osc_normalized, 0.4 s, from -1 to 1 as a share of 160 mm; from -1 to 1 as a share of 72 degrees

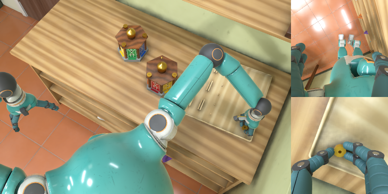R -30 -647 25, 0 -1 -100, 92 -40 0, 17, tips 0 -18 145, 12 15 146, -12 16 146. L 300 146 376, 0 0 -100, 0 -100 0, 126, tips 0 75 145, 12 -74 147, -12 -74 147. Base. Camera -225 -51 1257, 41 -19 -89, -47 -88 -3

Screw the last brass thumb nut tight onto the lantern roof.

[0.034, 0.013, 0.149, 0.001, -0.001, 0.019, 1.00, 0.000, 0.012, -0.003, 0.000, -0.017, -0.004, 0.000, -0.023, -0.007, 0.000, 0.000, 0.000, 0.000, 0.000, 0.000, -1.00, 0.000, 0.000, 0.000, 0.000, 0.000, 0.000, 0.000, 0.000, 0.000, 0.000, 0.000, 0.000]
